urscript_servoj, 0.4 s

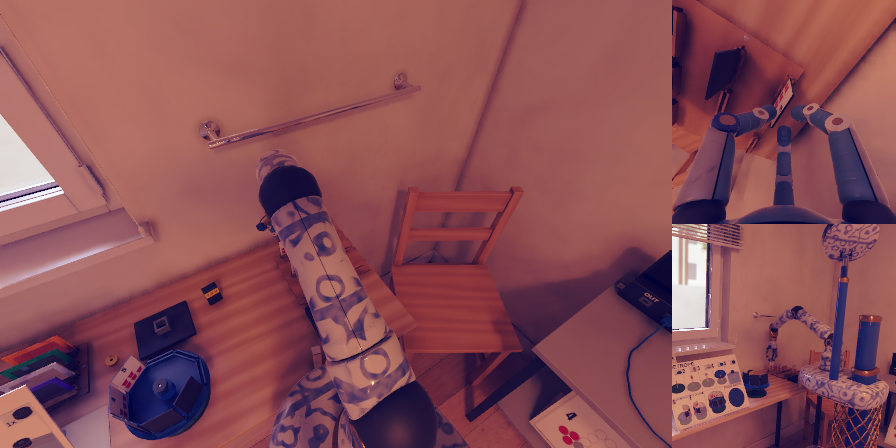R joints -1 58 -14 66 14 57 -16, 651 -68 833, 1 0 -100, 100 2 1, 20, tips 0 -18 147, 15 9 147, -16 9 146. Torso joints 523. Base. Head -29 46. Camera 11 112 1548, 61 -34 -72, -49 -87 0
servoj([-0.0116, 1.0139, -0.2392, 1.1574, 0.2470, 0.9917, -0.2740])
rq_move(219)
set_thumb([0.000, -0.018, 0.147])
set_index([0.015, 0.009, 0.147])
set_middle([-0.016, 0.009, 0.146])
set_torso([0.523])
set_base([0.000, 0.000, 0.0000])
set_head([-0.5092, 0.8028])

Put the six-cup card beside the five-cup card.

servoj([-0.0096, 1.0681, -0.2336, 1.1322, 0.2463, 0.9727, -0.2698])
set_middle([-0.015, 0.009, 0.146])
